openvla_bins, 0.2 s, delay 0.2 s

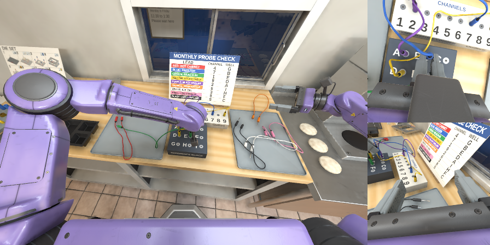R 413 -113 565, -81 -23 54, 46 -82 33, 94. L 38 -5 598, 6 6 100, 99 8 -6, 11. Base. Head 0 52. Camera 596, 0 -62 -78

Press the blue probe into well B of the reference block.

128 128 128 128 128 128 255 128 130 131 128 128 128 1 128 128 128 128 128
